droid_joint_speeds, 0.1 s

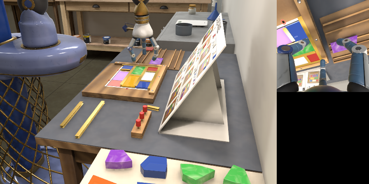R joints -16 33 3 114 0 30 -24, 469 144 61, 3 4 -100, 74 67 5, 83, tips 0 -49 147, 43 25 146, -43 25 147. Torso joints 586. Base. Camera 739 -929 435, -24 86 -45, 97 26 -2

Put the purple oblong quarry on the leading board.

[-0.59, 0.36, -0.44, -0.73, 0.27, 0.50, 1.42, 0.41, 0.000, 0.000, 0.000, 0.000, 0.000, 0.000, 0.000, 0.000, 0.000, 0.000, 0.000, 0.000, 0.00]
